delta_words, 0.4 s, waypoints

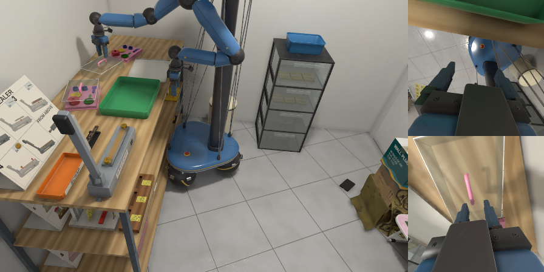R -611 783 1697, 0 100 0, -92 0 39, 36. L -120 838 1400, 0 100 0, 10 0 100, 94. Base. Camera 890, 4 65 76, 100 -6 0

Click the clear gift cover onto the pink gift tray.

R left 3 up 1 near 31 tipaway 0 L right 0 B500500500
